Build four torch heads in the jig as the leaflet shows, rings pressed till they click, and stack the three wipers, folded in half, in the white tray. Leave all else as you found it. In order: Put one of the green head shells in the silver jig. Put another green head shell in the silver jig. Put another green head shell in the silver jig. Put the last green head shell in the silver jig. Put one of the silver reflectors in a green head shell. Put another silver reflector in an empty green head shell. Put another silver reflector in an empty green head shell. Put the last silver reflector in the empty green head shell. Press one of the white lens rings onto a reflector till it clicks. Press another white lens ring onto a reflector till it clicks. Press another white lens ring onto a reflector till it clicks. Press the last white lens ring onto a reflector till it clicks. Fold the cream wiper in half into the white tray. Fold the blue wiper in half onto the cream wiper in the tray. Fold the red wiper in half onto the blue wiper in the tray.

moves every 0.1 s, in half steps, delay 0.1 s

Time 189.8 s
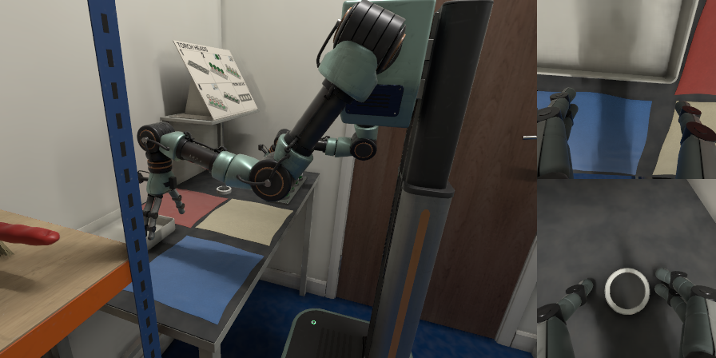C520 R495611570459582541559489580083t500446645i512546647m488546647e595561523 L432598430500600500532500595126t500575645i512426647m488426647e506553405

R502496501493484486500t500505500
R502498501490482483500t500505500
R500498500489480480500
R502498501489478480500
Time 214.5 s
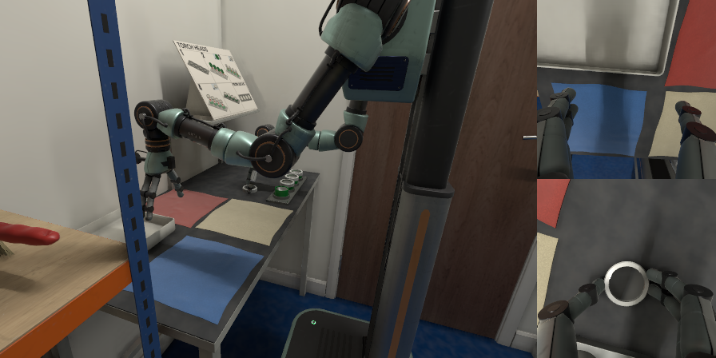C520 R485611534474597503499497600055t500463646i512534647m488536647e576550507 L432584430500600500532500595126t500575645i512426647m488426647e507540405

Rt500497500i500504500m500503500
Rt500496500i500505500m500505500
Rt500490500i500511500m500510500
hold
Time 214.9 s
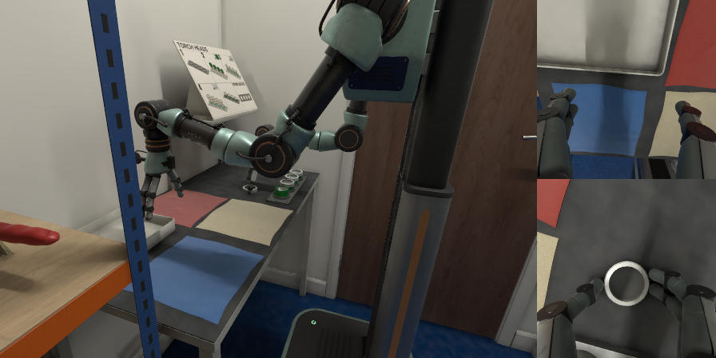C520 R485611534474597503499496600062t500459646i512538647m488539647e576550507 L432584430500600500532500595126t500575645i512426647m488426647e507540405

Rt500494500
hold
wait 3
R502496501
hold
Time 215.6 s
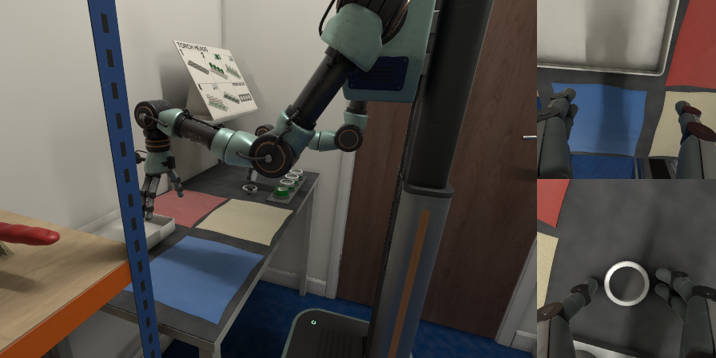C520 R485611534474597503499497600077t500452646i512547647m488547647e576550507 L432584430500600500532500595126t500575645i512426647m488426647e507540405

R500496500499494496500
R500496500500490492500
R500496500501484488500
R498498499502478486500
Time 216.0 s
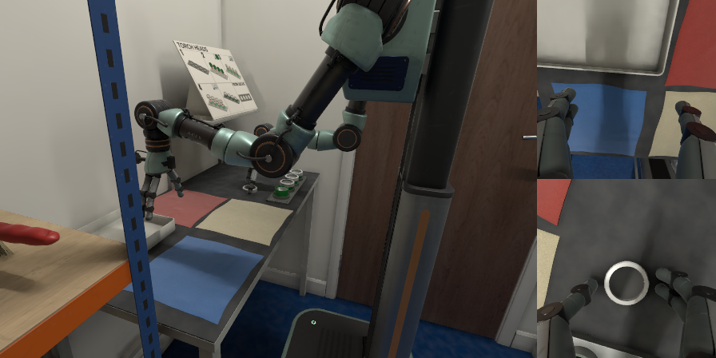C520 R485611534477597502495497600077t500452646i512547647m488547647e574550507 L433584430500600500532500595126t500575645i512426647m488426647e507540405

R498500499500476484500
R498498499500474484500
R500498500502474484500
R500500500502476484500
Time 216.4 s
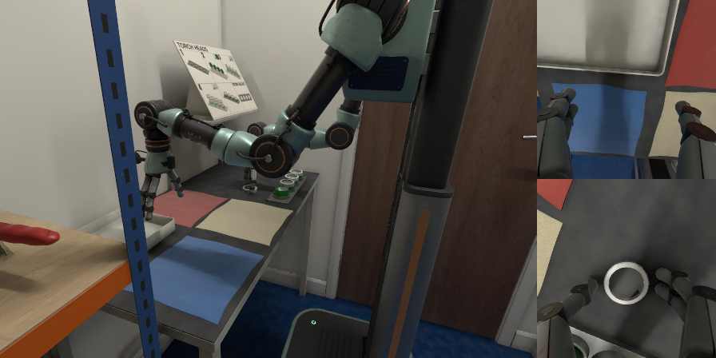C520 R485611534489599500477498597077t500452646i512547647m488547647e567549509 L432584430500600500532500595126t500575645i512426647m488426647e507540405

R500502500502482486500
R500500500501486490500
R500500500500492494500
R500500500501496498500
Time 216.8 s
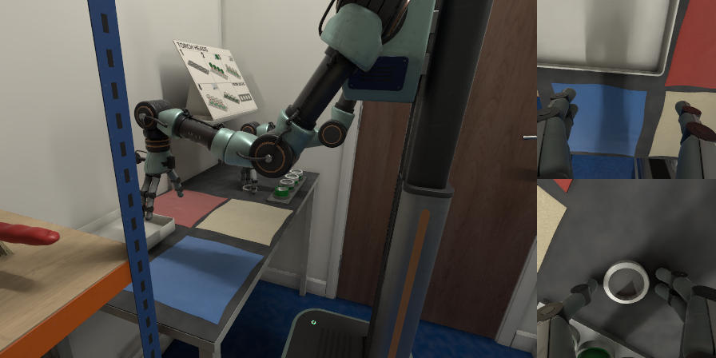C520 R485611535499600500463500593077t500452646i512547647m488547647e561548509 L432584430500600500532500595126t500575645i512426647m488426647e507540405

hold
R502500499500500500500
hold
R502498499
